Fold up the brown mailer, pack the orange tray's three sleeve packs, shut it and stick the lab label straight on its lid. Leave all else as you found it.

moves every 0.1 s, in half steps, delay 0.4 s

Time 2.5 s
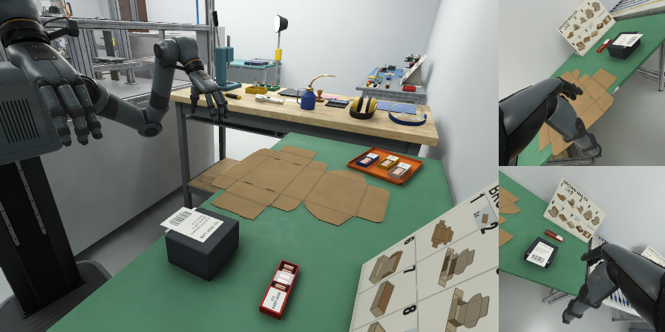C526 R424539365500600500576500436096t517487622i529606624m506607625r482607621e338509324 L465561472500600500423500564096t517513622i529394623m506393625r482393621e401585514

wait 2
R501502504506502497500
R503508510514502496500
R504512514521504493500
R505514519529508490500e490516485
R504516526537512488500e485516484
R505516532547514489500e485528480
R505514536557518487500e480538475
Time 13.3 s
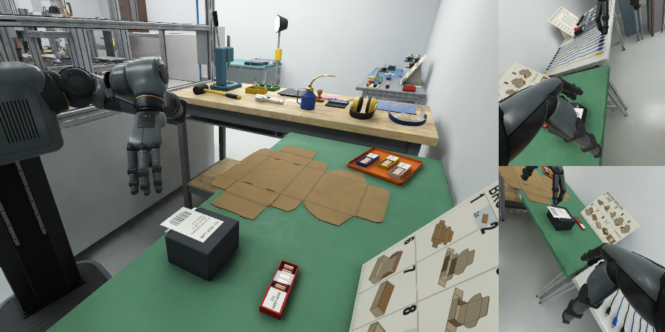C526 R390571319500600500600500499096t517487622i529606623m506607625r482607621e291572313 L445571384500600500483500599096t517513622i529394623m506393625r482393621e434564487

hold
hold
hold
hold
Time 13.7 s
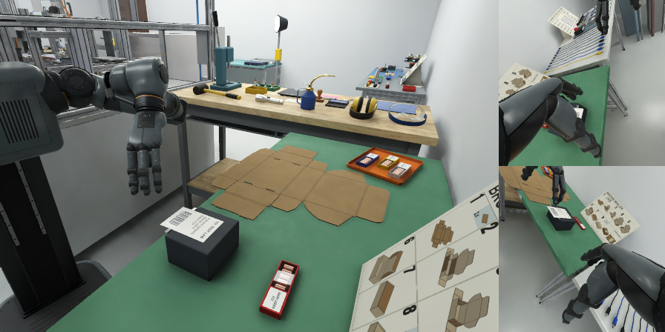C526 R390571319500600500600500499096t517487622i529606623m506607625r482607621e291572313 L445571384500600500483500599096t517513622i529394623m506393625r482393621e434564487

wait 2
R500494500e501494502 L501494502e498496501
R500480500e501482502 L501480502e498482501
R500464500e500466500 L500466500e500466500
R498452501e502456499 L500452500e502456499
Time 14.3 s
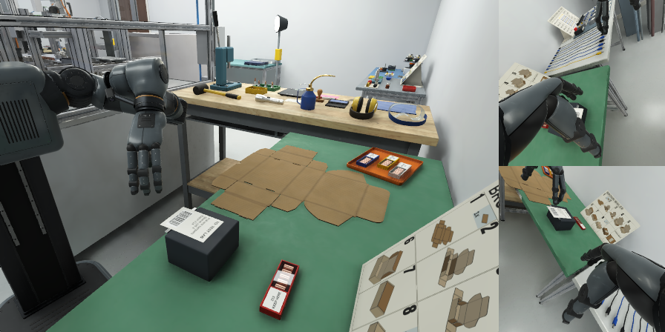C526 R390571319500600500600500499096t517487622i529606623m506607625r482607621e291572313 L445571384500600500483500599096t517513622i529394623m506393625r482393621e434564487

R497446500e503452498 L498446501e503452498
R500450500e503454498 L500450500e502456499
R500460500e502458499 L499460498e500460500
R500464500e500462500 L500462500e498462501
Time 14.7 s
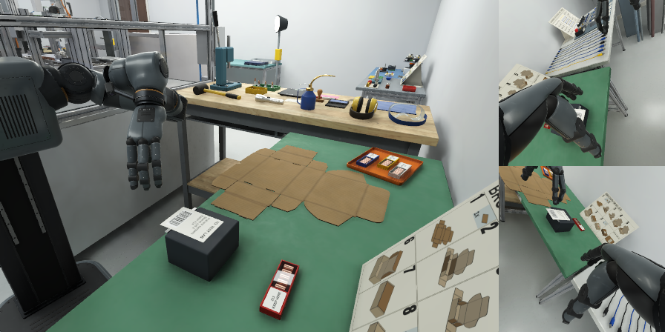C526 R390566319500600500600500499096t517487622i529606623m506607625r482607621e291568313 L445566384500600500483500599096t517513622i529394623m506393625r482393621e434560487

R500464500e498462501 L500462500e498462501
R500472500e495464504 L500470500e496464505
R498486501
L498498501
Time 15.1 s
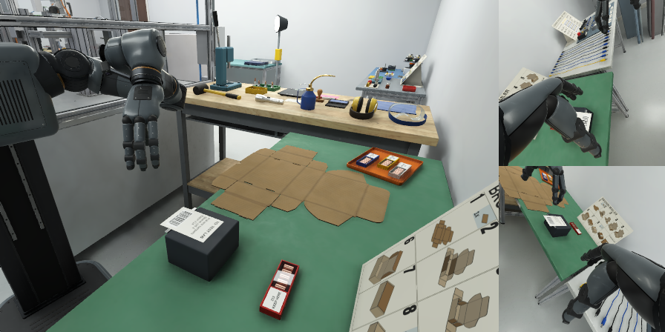C526 R390555319500600500600500499096t517487622i529606623m506607625r482607621e292558313 L445556384500600500483500599096t517513622i529394623m506393625r482393621e434550487

hold
R502498499 L502498499
hold
hold
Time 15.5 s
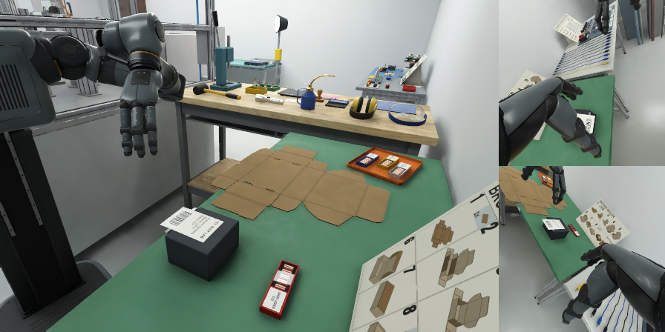C526 R390550319500600500600500499096t517487622i529606623m506607625r482607621e291551313 L445550384500600500483500599096t517513622i529394623m506393625r482393621e434543487

B500500503
B501500509
B503500516
B504500524
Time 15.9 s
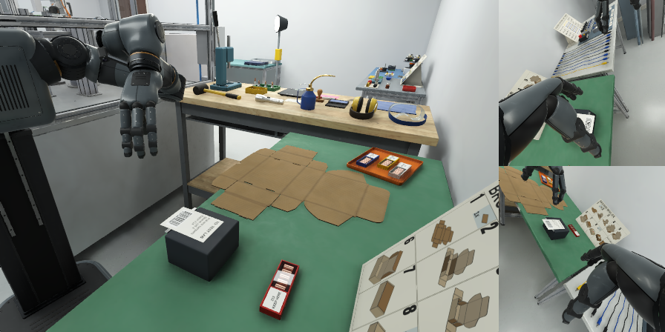C526 R390550319500600500600500499096t517487622i529606623m506607625r482607621e291551313 L445550384500600500483500599096t517513622i529394623m506393625r482393621e434543487

R503500500 B504500530
L501500502 B505500537
B507500542
R501500502 L499500503 B508500547
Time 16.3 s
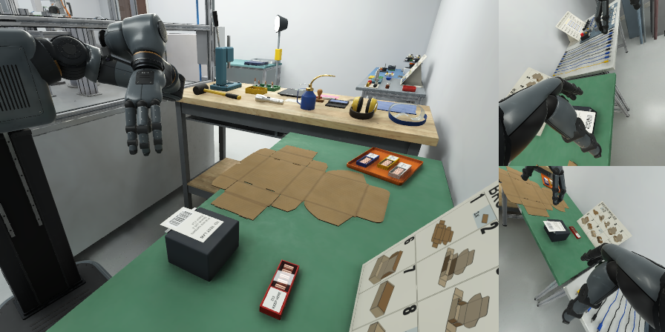C526 R394550321500600500600500502096t517487622i529606623m506607625r482607621e294551312 L447550387500600500480500598096t517513622i529394623m506393625r482393621e433543489

R503500501 L501500502 B508500552
B509500557
B510501563
B510501568
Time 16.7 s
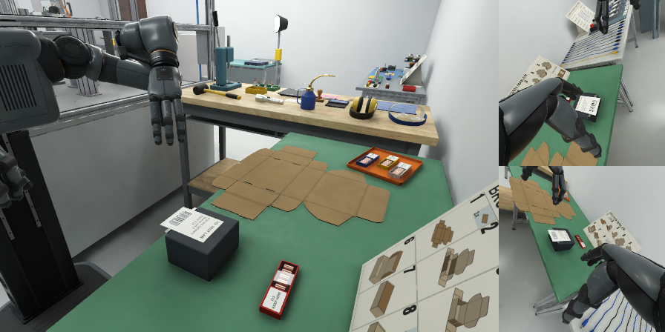C526 R409550329500600500599500514096t517487622i529606623m506607625r482607621e310551309 L453550401500600500468500595096t517513622i529394623m506393625r482393621e429543500

R501500502 L501500502 B511501571
B512501574
R500500502 B512501577
L500500502 B512501579
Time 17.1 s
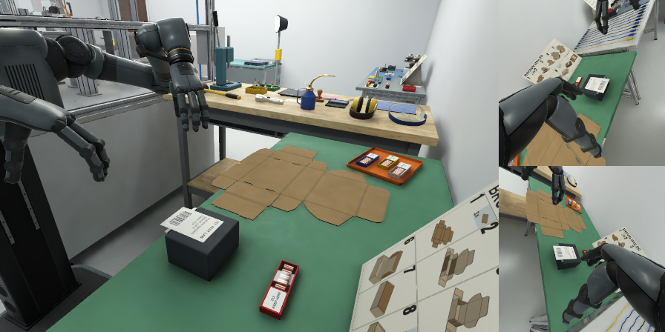C526 R430550345500600500595500532096t517487622i529606623m506607625r482607621e335551307 L461550424500600500452500588096t517513622i529394623m506393625r482393621e419543516

B512501582
B513501583
B513501583
B513501584
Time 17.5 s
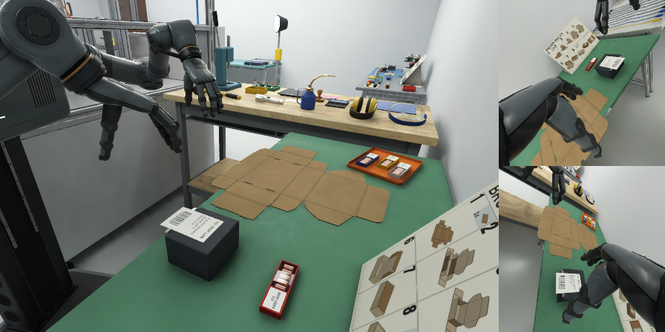C526 R452550370500600500585500553096t517487622i529606623m506607625r482607621e367551312 L464550454500600500433500574096t517513622i529394623m506393625r482393621e402543534

B513501585
R498498502500498500500 B513501583
B513501581
R500498500 B512501580
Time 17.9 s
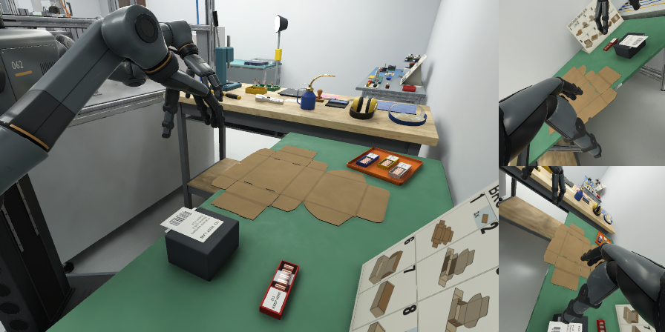C526 R469550403500600500569500572096t517487622i529606623m506607625r482607621e401551325 L459550488500600500417500555096t517513622i529394623m506393625r482393621e379543549

B512501577
B512501574
R498500499 B511501570
B510501566
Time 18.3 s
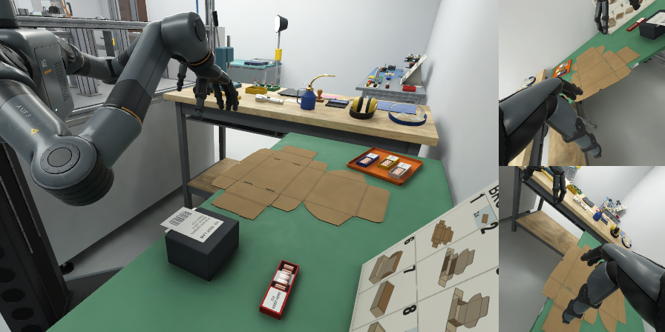C526 R477550439500600500548500588096t517487622i529606623m506607625r482607621e431551347 L446550518500600500405500533096t517513622i529394623m506393625r482393621e353543558

B509501561
B509501556
B508501551
R501500499 L501500499 B507501546
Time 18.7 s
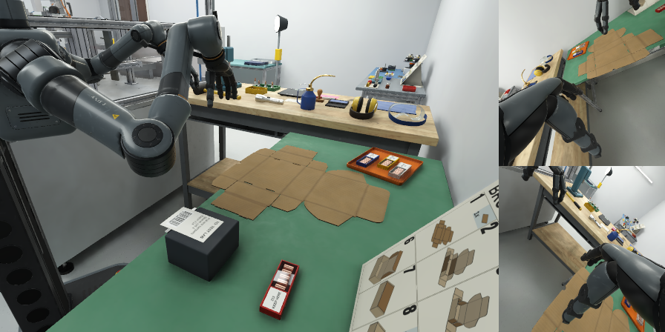C526 R476550472500600500527500596096t517487622i529606623m506607625r482607621e452551372 L428550542500600500401500511096t517513622i529394623m506393625r482393621e329543560

R501500499500502500500 B506501540
B505501534
B504501528
R500498497 L502498499 B504501521
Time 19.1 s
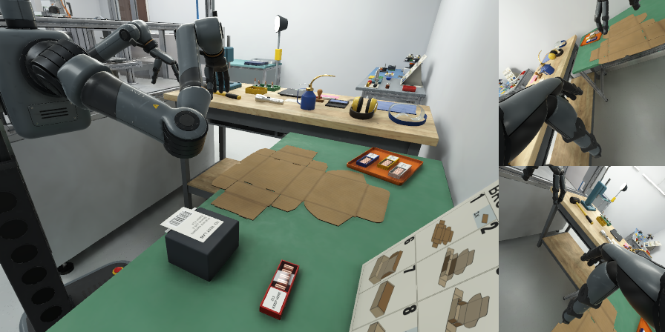C526 R470550496500600500511500599096t517487622i529606623m506607625r482607621e465551395 L412550557500600500400500494096t517513622i529394623m506393625r482393621e309543558

B503501514
L503500498 B501501507
R500500497 B501501503
B507501502
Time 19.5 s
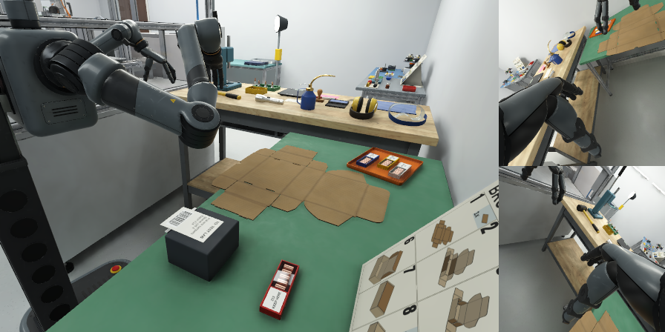C526 R465550509500600500501500600096t517487622i529606623m506607625r482607621e470551409 L401550564500600500401500484096t517513622i529394623m506393625r482393621e298543554

B515501503
L502504506500500500500 B524501503
R506506508 B532501502
B539500501
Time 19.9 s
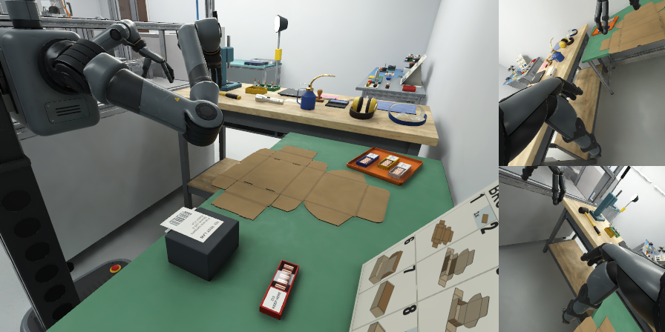C526 R464549512500600500499500600096t517487622i529606623m506607625r482607621e471551413 L399550566500600500402500482096t517513622i529394623m506393625r482393621e296543554

B546500503
B552500506
B557501509
B562501510
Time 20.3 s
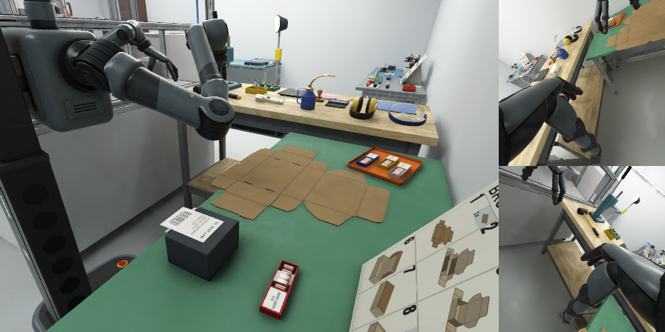C526 R470550524500600500497500600096t517487622i529606623m506607625r482607621e478551424 L403550576500600500402500479096t517513622i529394623m506393625r482393621e299543560

B566500510
B567500509
B569500512
B569501514
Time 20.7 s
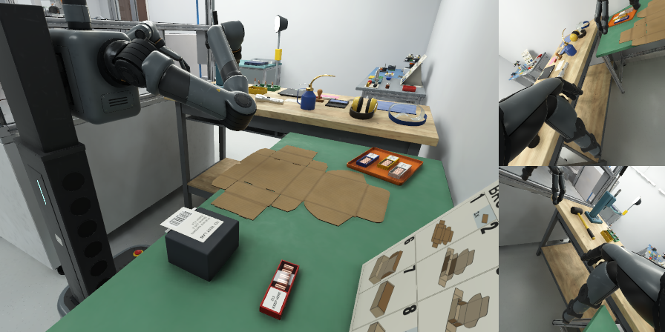C526 R482550546500600500494500600096t517487622i529606623m506607625r482607621e492551445 L413550596500600500403500476096t517513622i529394623m506393625r482393621e310543576

B568500513
B565500512
B564500512
B559501513
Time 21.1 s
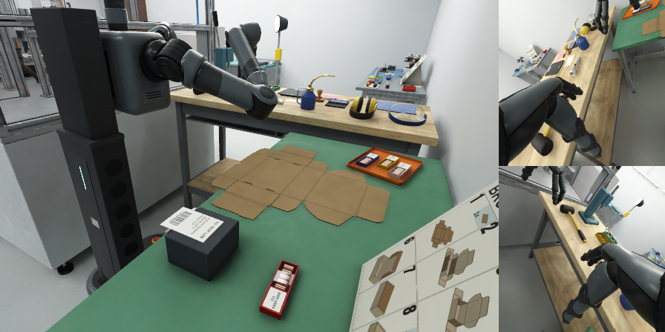C526 R497550575500600500490500600096t517487622i529606623m506607625r482607621e510551474 L426550622500600500404500473096t517513622i529394623m506393625r482393621e323543598

B554500512
B549500509
B542500508
B534500508
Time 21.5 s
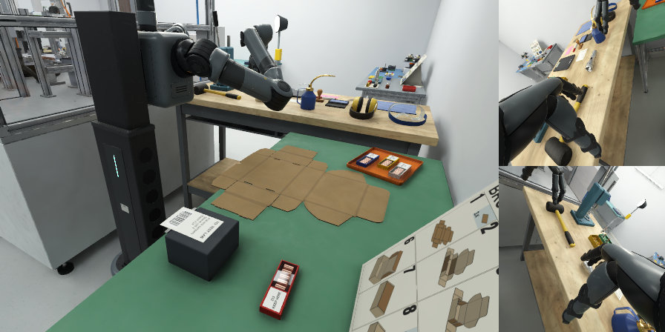C526 R509550603500600500486500599096t517487622i529606623m506607625r482607621e527551503 L437550648500600500405500469096t517513622i529394623m506393625r482393621e335543620

B527500506
B519500504
B510500503
B503500500
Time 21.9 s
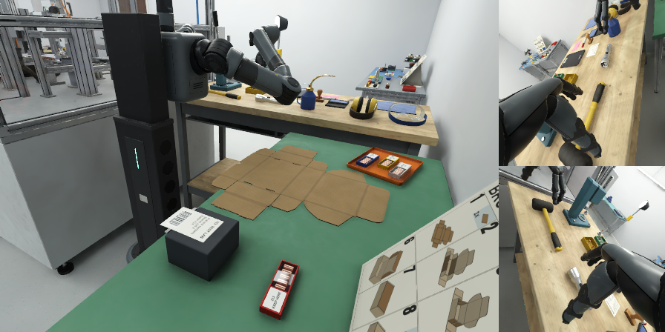C526 R517550624500600500483500599096t517487622i529606623m506607625r482607621e538551526 L444550667500600500406500466096t517513622i529394623m506393625r482393621e343543637

B499500496
B498500489
B497500481
B496500474
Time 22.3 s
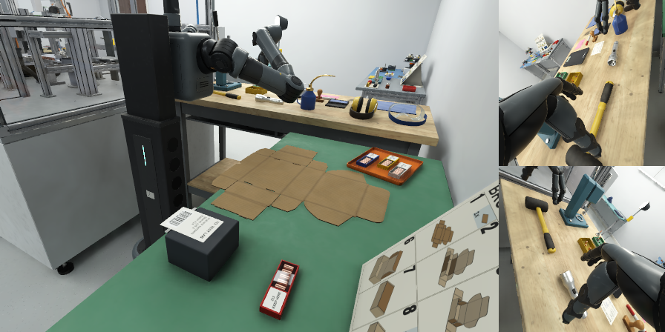C526 R520550631500600500483500598096t517487622i529606623m506607625r482607621e543551535 L446550673500600500406500465096t517513622i529394623m506393625r482393621e346543644

R502500499 L503500501 B496500467
B495500461
R501500497 L501498497 B494500455
R501500497 B494500450
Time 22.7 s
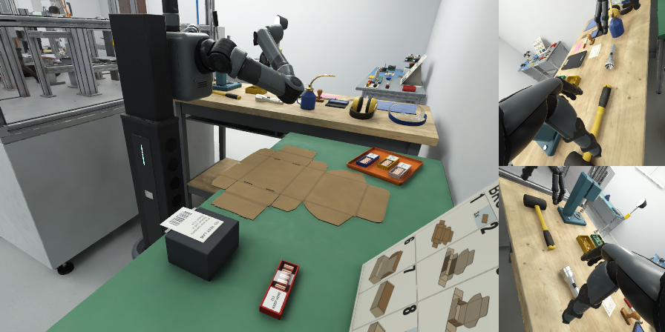C526 R523550626500600500487500599096t517487622i529606623m506607625r482607621e542551530 L451550671500600500405500469096t517513622i529394623m506393625r482393621e349543645

B493500444
L502500499 B492500439
R500500497 B491500435
B491501430
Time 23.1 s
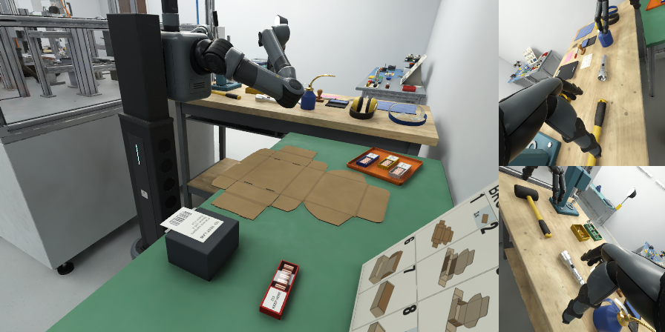C526 R532550610500600500499500600096t517487622i529606623m506607625r482607621e539551514 L466550664500600500402500482096t517513622i529394623m506393625r482393621e361543651

B491501427
L501500498 B490501425
B490501422
R498498499 B490501419
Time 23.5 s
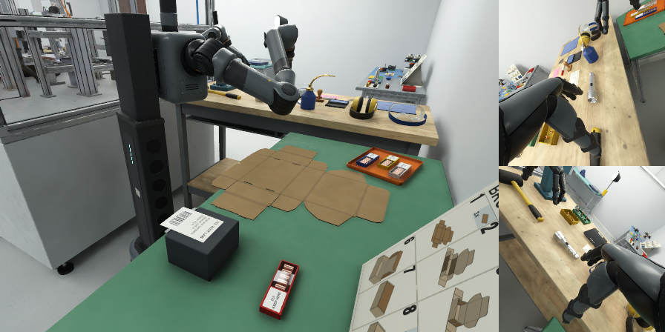C526 R541550584500600500518500598096t517487622i529606623m506607625r482607621e531551489 L487550649500600500400500501096t517513622i529394623m506393625r482393621e381543657

B490501418
B489501418
B489501417
B489501417
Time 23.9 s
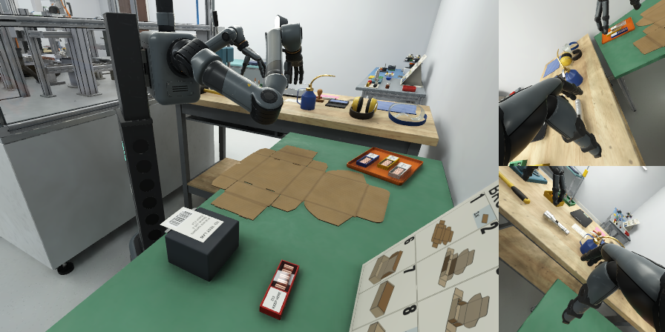C526 R546550550500600500541500591096t517487622i529606623m506607625r482607621e514551461 L509550626500600500403500524096t517513622i529394623m506393625r482393621e407543659

B489501417
B490501419
B490501421
B490501424
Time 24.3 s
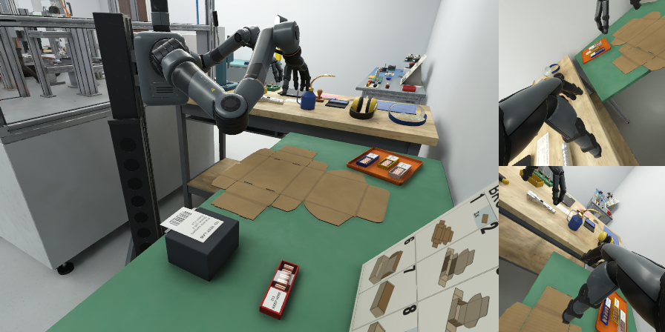C526 R542550513500600500563500578096t517487622i529606623m506607625r482607621e488551436 L525550597500600500412500548096t517513622i529394623m506393625r482393621e434543654

B490501426
B491501430
B492501434
B492501439
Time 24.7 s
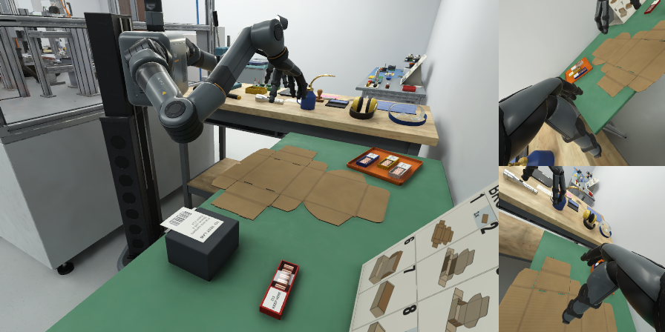C526 R529550480500600500580500560096t517487622i529606623m506607625r482607621e458551418 L534550565500600500427500568096t517513622i529394623m506393625r482393621e460543643

B493501444
R500500502 B494501449
R501500502 L501500502 B494501455
B495501460
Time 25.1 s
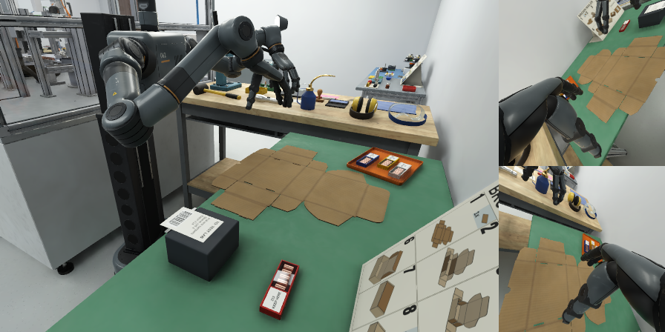C526 R512550454500600500591500542096t517487622i529606623m506607625r482607621e428551409 L534550536500600500443500582096t517513622i529394623m506393625r482393621e479543628

B496501466
R501500502 L501500502 B497501472
L501500502 B497501480
B498501486
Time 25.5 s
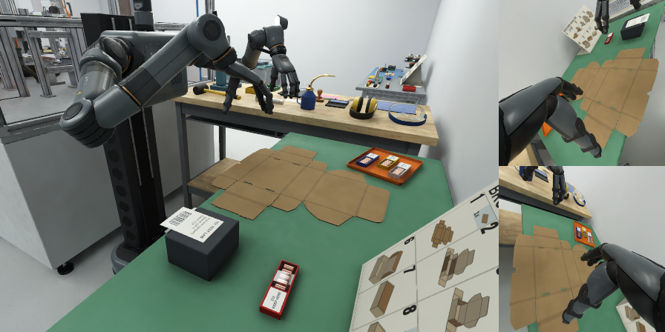C526 R496550439500600500596500528096t517487622i529606623m506607625r482607621e405551407 L531550517500600500456500590096t517513622i529394623m506393625r482393621e491543614

R502498504 L500500504 B499501493
hold
hold
hold
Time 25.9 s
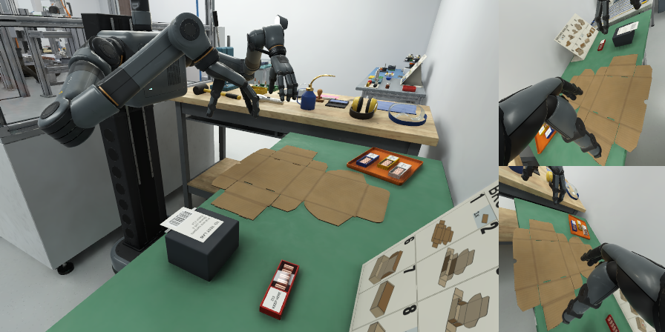C526 R488550432500600500598500520096t517487622i529606623m506607625r482607621e393551407 L528550507500600500463500593096t517513622i529394623m506393625r482393621e497543606

hold
hold
Rm500499500 B500500500
Rm500485500r501492501
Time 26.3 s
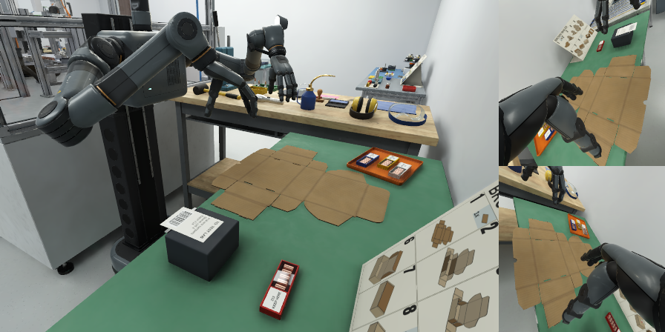C526 R487550432500600500598500519096t517487622i529606623m506607625r482607621e392551407 L528550506500600500464500593096t517513622i529394623m506393625r482393621e497543606

Rm500453486r503463497
Ri500499500m500445466r505438472
Rm500459455r504447451
Rm500482465r501473456
Rm500495483r500494476
hold
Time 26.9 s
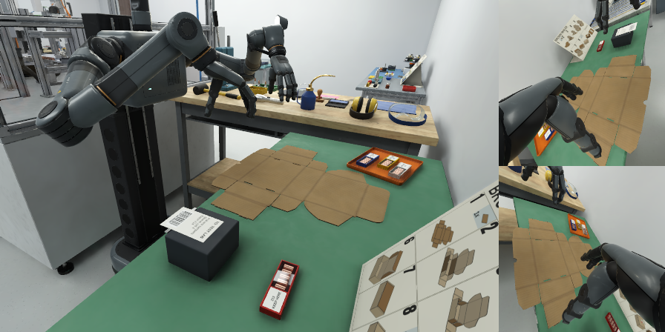C526 R487550432500600500598500519092t517487622i529606623m506586623r483593622e392551407 L528550506500600500464500593096t517513622i529394623m506393625r482393621e497543606

Rr500500495
R502512513502502499500t500501500i500496501r500501496 L505512487500504500500t500498501i500501501m500501500r500502500
R503534534508504498500t500506502i499491503m500500499 L512530465500512500500t500491503i500505502m500503501
R506556555513506496500t500503501i499494501 L521550441500520500500t500497501i500503501m500504500r500504500
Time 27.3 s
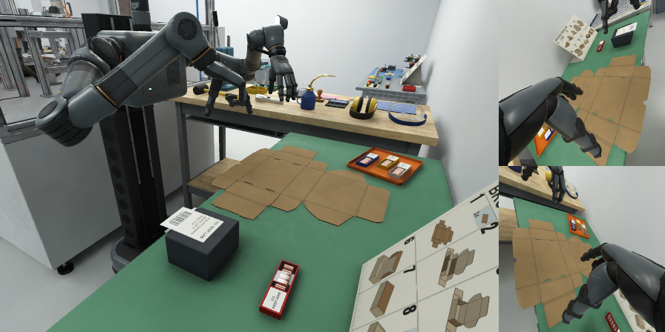C526 R487550432500600500598500519071t517487622i529605624m506544576r487540573e392551407 L528550506500600500464500593096t517513622i529394623m506393625r482393621e497543606

R508574572515508495500t500507501i500494500 L528564424500524500500t500488503i499508502m500506500
R507582579515510495500t500510501i499492499 L531572416499526498500t500499500i500503500m500500499
R508582581517510494500t500512499i499491496 L532574414497528499500i500501500m500499500r500503500
R506580577514514491500t500511494i499488489 L532574414497528499500t500492501i500503501m500503500r500505500
